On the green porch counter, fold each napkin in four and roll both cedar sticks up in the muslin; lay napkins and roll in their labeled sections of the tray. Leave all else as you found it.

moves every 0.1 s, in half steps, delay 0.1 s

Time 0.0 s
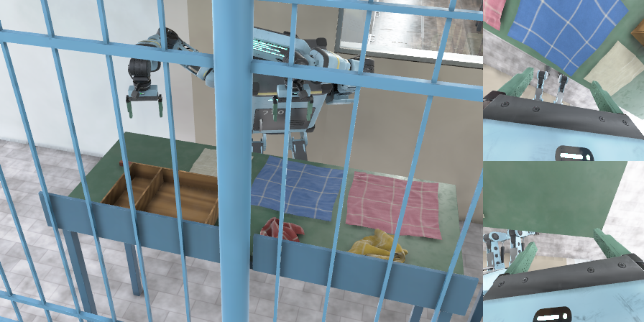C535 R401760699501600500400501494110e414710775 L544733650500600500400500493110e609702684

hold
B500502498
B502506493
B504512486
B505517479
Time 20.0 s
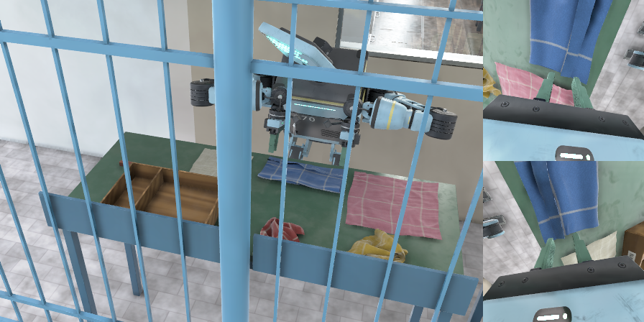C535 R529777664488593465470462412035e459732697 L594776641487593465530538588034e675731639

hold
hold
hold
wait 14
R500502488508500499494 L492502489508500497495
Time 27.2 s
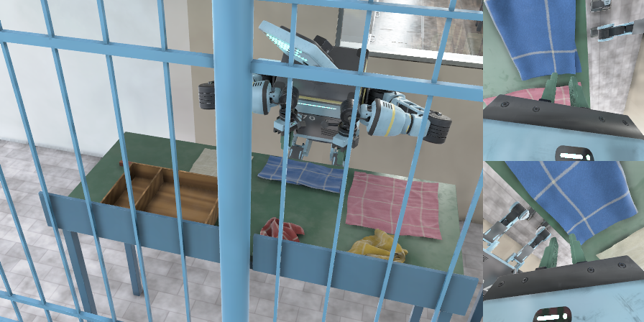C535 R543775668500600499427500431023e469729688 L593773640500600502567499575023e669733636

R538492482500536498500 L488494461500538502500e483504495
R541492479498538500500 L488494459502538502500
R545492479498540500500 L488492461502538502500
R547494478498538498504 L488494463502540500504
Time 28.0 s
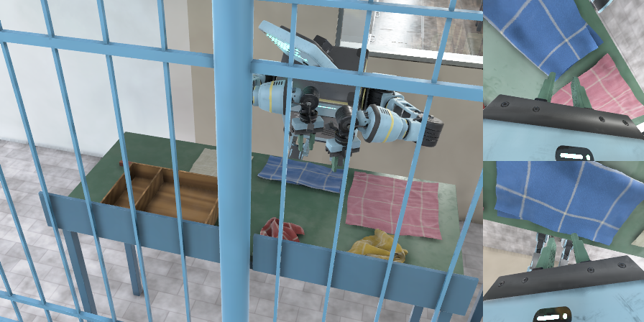C535 R562772659500600498402500482031e487722679 L588771625501600506596498526031e661734634

R536498484498526498500 L494498487500526500500e492486501
R515498494e515516490 L497498494
R502500498500502500500e500532490 L498500498500502500500
R503502495500502500503e506538487 L500502498500504500503
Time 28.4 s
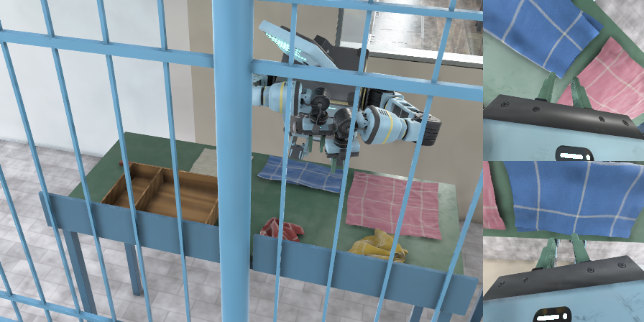C535 R569771656500600497400500500031e495722676 L587770621502600506600498508031e659733633

R522500488500514500500 L499500496500514502500
R540502482498522500500 L495502495500524502500
R551510478498522500500 L495512493500528502500
R553520476500520498500 L493522495500526502500
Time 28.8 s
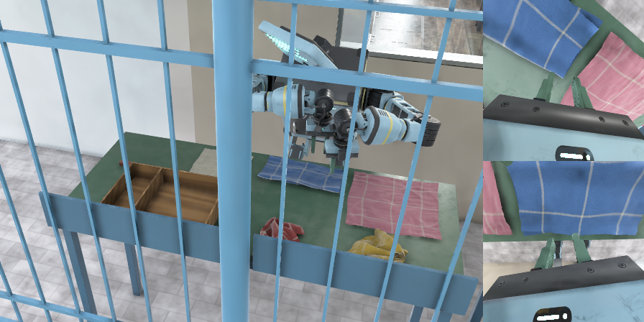C535 R574772653499600497400499509034e500726674 L586770620501600507600499498034e659734633

R553528474500518498500 L491532497500524502500
R553534474500518500500 L490536500500524500500
R555536475500516500500 L492538499500524500500
R549532478498514498500 L492536499500520502500e498514498
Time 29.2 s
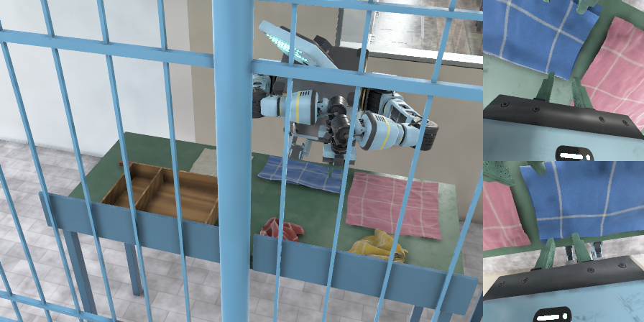C535 R585777648499600497403500524034e512729671 L584777620502600507598500480034e657738632

R528518487 L496522501500512502500
hold
R500500500500500500500
hold
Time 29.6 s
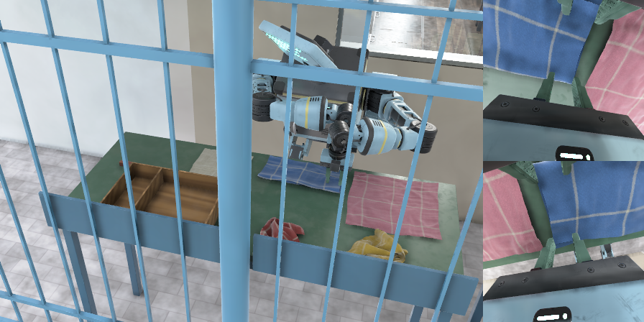C535 R592781645499600496405500530034e518731670 L584782620502600507595500470034e657739632

R500500500
R500502500 L500502500
R498508500 L500508500
R500516502 L500514498
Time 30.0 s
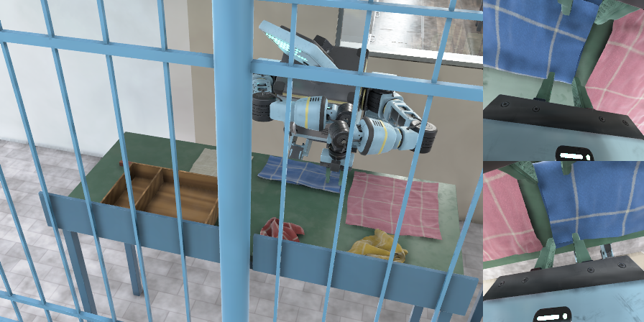C535 R592781645499600496405500530034e519731670 L584782620502600507595500470034e657740632

R500520502 L498520498
R500522502 L498522500
R498522500 L498520500
R498518500 L498516500
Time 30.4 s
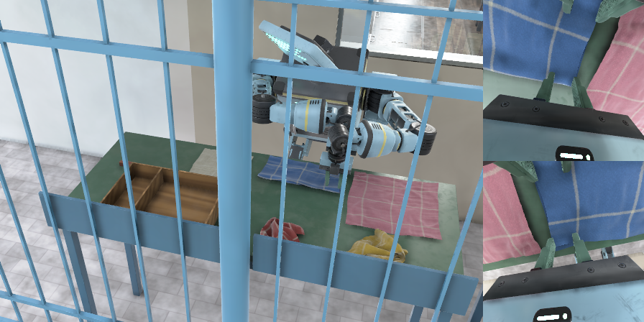C535 R592785646499600496405500530034e518733669 L583785620502600507595500470034e657742632

R500510500 L500510500
hold
L500500500
hold
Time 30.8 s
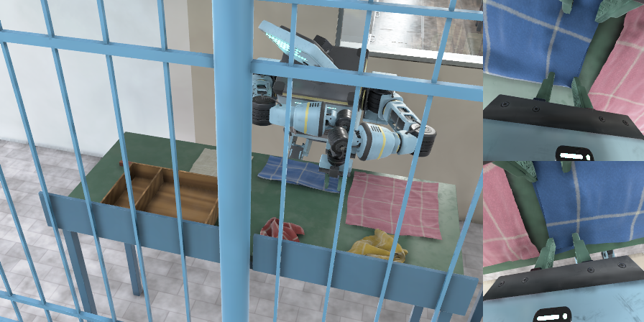C535 R592788646499600496405500530034e518735669 L583788620502600507595500470034e657743632

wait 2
L500502500
R500504500 L500504500
R500506500 L500506500
R500506500 L500506500
R500506500 L500508500
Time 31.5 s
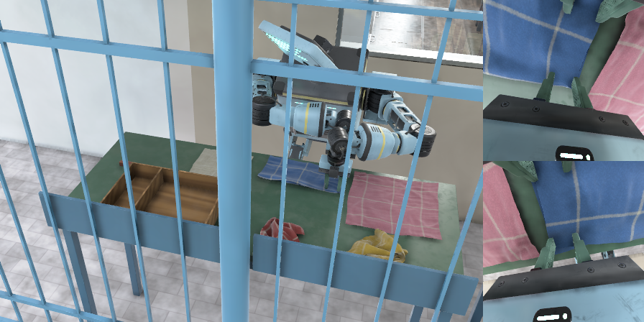C535 R592789646499600496405500530034e518735669 L583788620502600507595500470034e657743632

R500506500
R500506500 L502504500
R500506498 L502506500
R500506498
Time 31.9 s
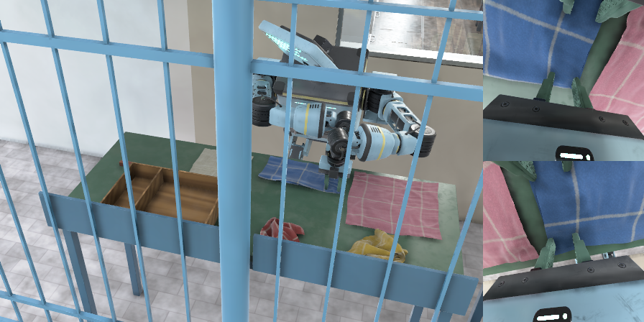C535 R592790646499600496405500530034e518736669 L583789620502600506595500470034e657744632

R500508498500500500493 L500506500502500500493
R498506498
R496506501500500500496 L496508503500500500497
R496506501 L494508503
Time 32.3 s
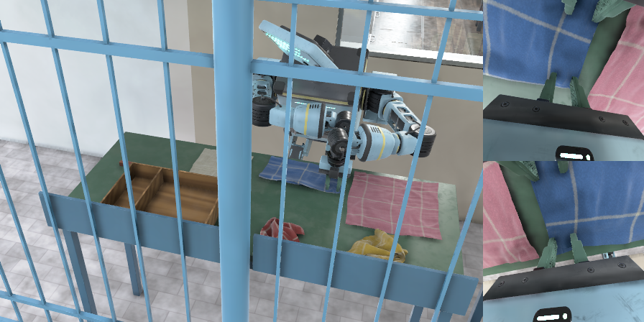C535 R592790646499600496405500530025e518736669 L583789620502600507595500470025e657744632

R496506501500500500497 L494506503502500500496
R494506501 L494506501
R494506501500500500493 L494506501502500502496
R494506501 L494506503
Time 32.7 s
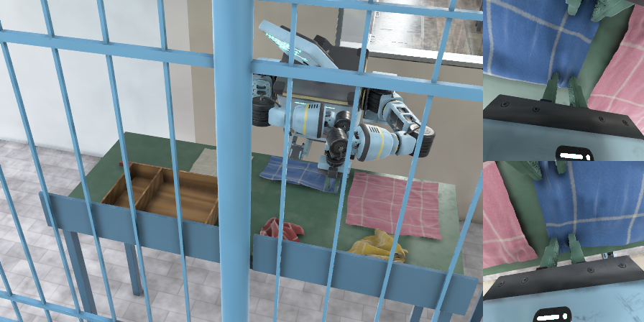C535 R591790646499600496405500530016e517736669 L582789620502600506595500470017e656744632

R496506501 L496506503500500500493
R494506501500500500497 L494506503
R494506501500500500493
R494506501 L494506501502500500497
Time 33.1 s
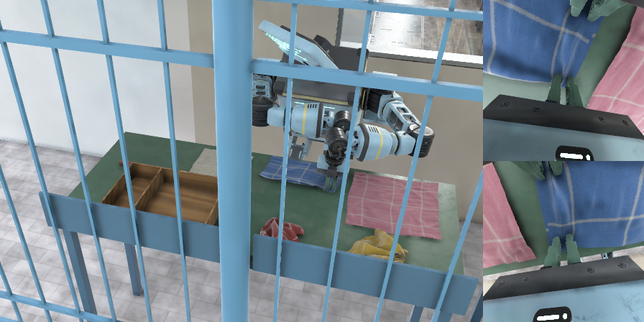C535 R590790646499600496405501530007e516736669 L581789620502600506596500470011e655744632

R496506501 L494506501
R494506501500500500497 L494508501500502502497
R494506501 L494508501
R494506501 L496506501502500500500
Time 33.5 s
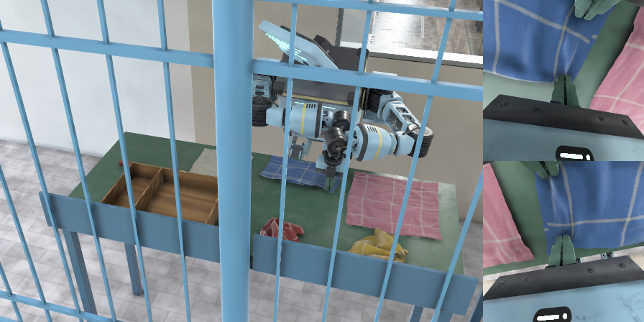C535 R589790646500600496405501530002e515736669 L580789620502600506595500470002e654744632

R494508501 L494506503
hold
R496506501
hold
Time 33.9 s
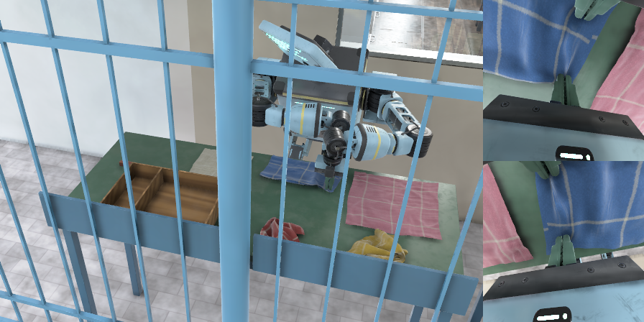C535 R589790647500600496405501530002e514736669 L580789621502600507595500470002e654744631

L498508500
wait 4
R500502498500500500506
R500502500502500502512
R500500500
R500498498500502502511
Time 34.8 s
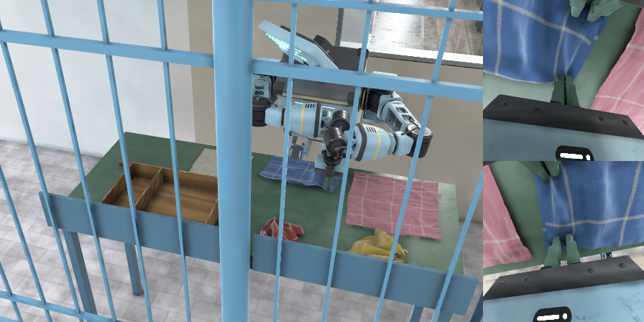C535 R588790647499600497405500530014e514736669 L580789621502600507595500470002e653744631

R502494498502502502500
R502492500504500501510
R504492499504500501500
R504494499505500503507
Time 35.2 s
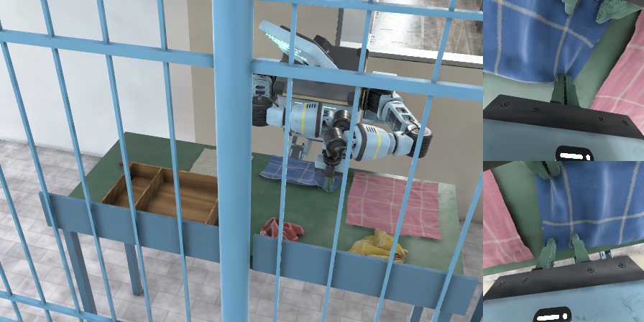C535 R589788647498600499405499530035e515736669 L580789621502600507595500470002e653744631

R504494499
R502496500502500502500
R500498498
hold
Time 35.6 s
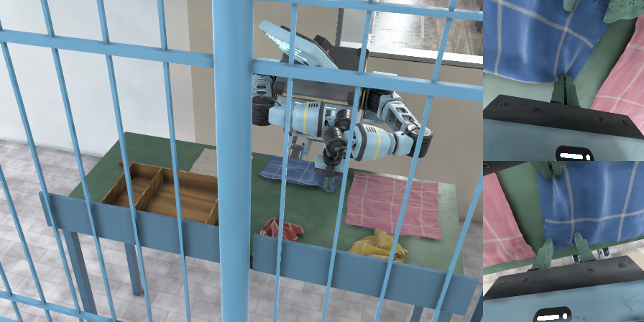C535 R590787647496600501405496530042e518735669 L580789621502600507595500470002e653744631

hold
R500500500
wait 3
R500502498 L500510500
Re502494502 Le500498502
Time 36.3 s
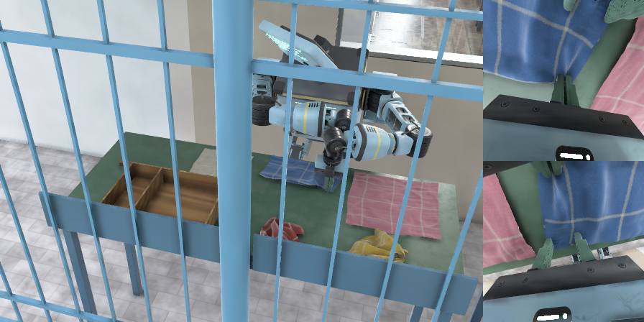C535 R590787647496600501405496530042e518735669 L580789621502600507595500470002e653744631

R500502500e502488502 Le501492504
R500502500e503484504 Le501488504
Re503484504 Le501486504
Re503482504 Le501484506
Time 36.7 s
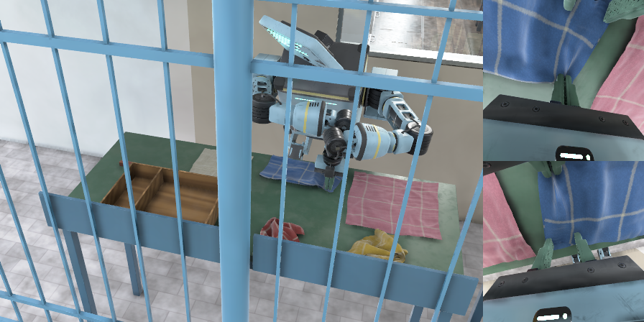C535 R590787647496600501405496530042e518733670 L580789621502600507595500470002e654742632

Re503482504 Le501484506
Re503484504 Le501486504
R500502500e503486504 L500508500e501488504
R500498498e502488502 Le501492504
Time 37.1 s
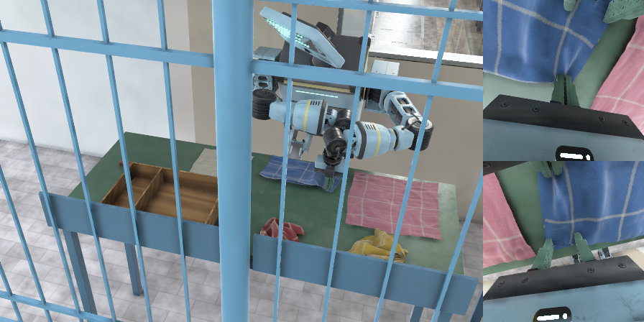C535 R590787647496600501405496530042e518729670 L580789621502600507595500470002e654737633

hold
hold
R500500500
hold
hold
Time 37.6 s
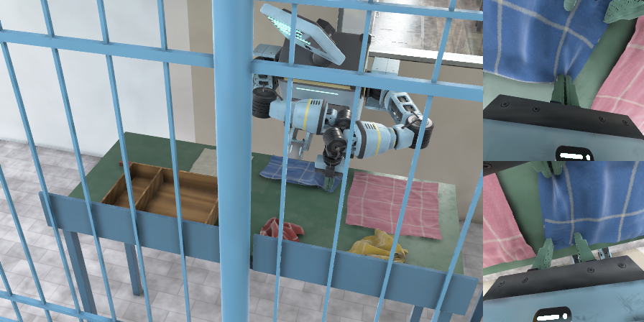C535 R590787647496600501405496530042e518728671 L580789621502600507595500470002e654736633

R506498497500502502504
R511496494500506502509
R513496494502508502500
R511498494502510502504
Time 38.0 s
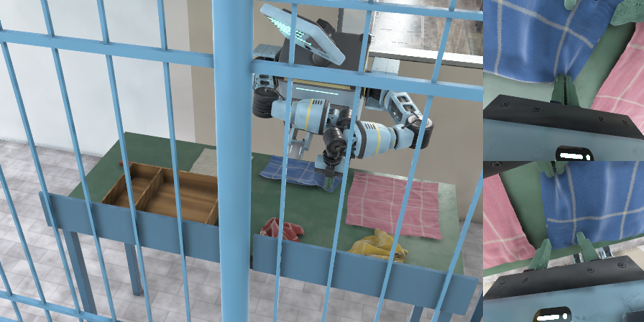C535 R591787646495600502406495533051e520727671 L580789621502600507595500470002e654736633

R510500496500510502500
R508502497500508502500e510510500
R504508497
R502514498500502500500
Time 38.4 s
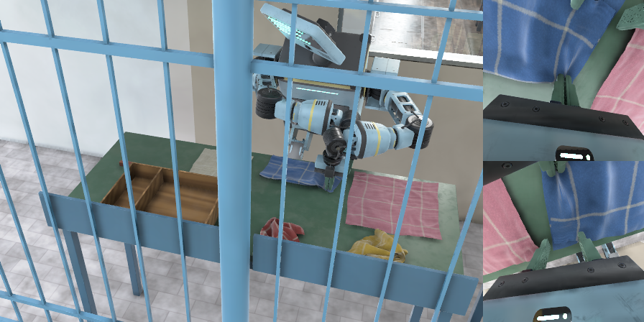C535 R593787645494600503408494539055e524728671 L580789621502600507595500470002e654736634

hold
hold
R500500500
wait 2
R500502498
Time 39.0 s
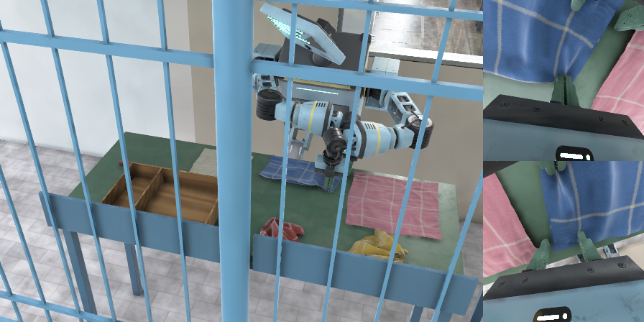C535 R593788645494600503408494539055e524730671 L580789621502600507595500470002e654735634

R500504498
R500504500
R500504500
R500506500
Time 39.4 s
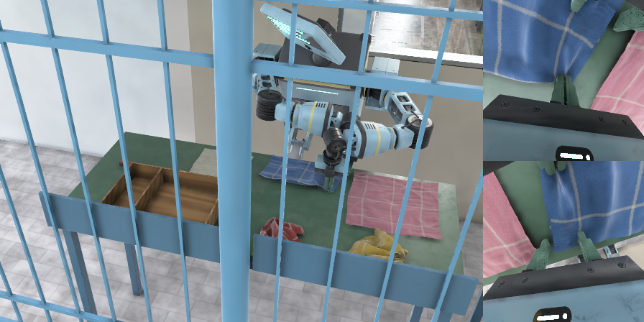C535 R593789645494600503408494539055e524730671 L580789621502600507595500470002e654735634

hold
R500504498
R500504498
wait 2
R498504500500500500497
R496506501
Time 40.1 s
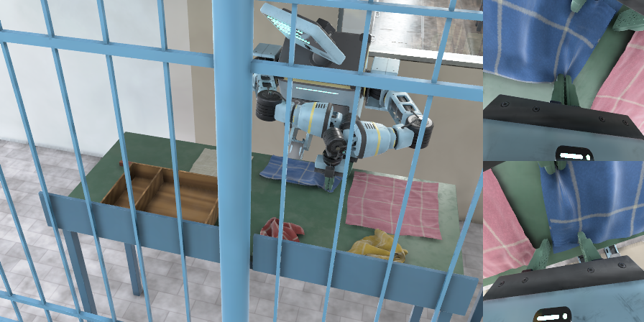C535 R593790645495600503408494539055e524730671 L580789621502600507595500470002e654736634

R494504501500500502495
hold
R492506501500500502494
R490506504
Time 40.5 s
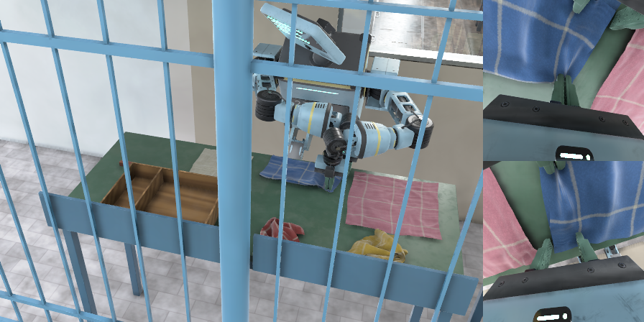C535 R593790646495600502408495539048e523730671 L580789621502600507595500470002e654736634

R490504504502500502495
R490504504
R492504501500500502496
R492506501
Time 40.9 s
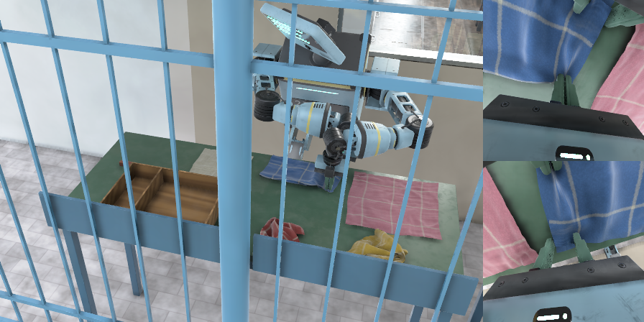C535 R592790646496600502408495539038e522731671 L580789621502600507595500470002e654736634

R492506501501500504495
R490506504
R490504504502500502495
R490506504
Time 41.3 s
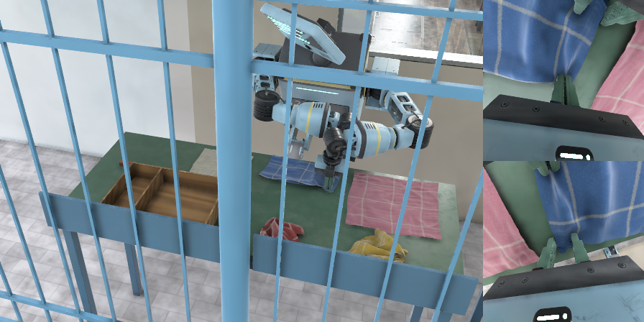C535 R591790646495600502408495539031e521731671 L580789621502600507595500470002e654736634

R492506501
hold
R500500498500500500500 L500500498500500500500
hold
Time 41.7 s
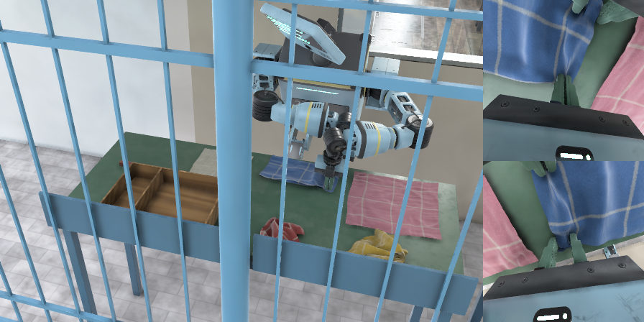C535 R591790647495600502408495539026e520731671 L580789621502600507595500470002e654736634

L500502500
hold
hold
R500502500
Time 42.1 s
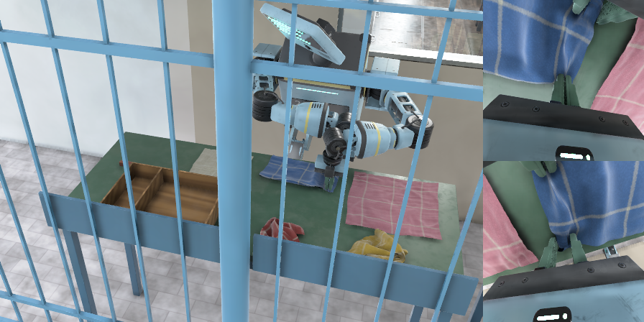C535 R591790646495600502408495539026e520731671 L580789621502600506595500470002e654735634

hold
R500502500500500500494
R498502502
R496504503500500500494
R496504501
R496504501500500500496
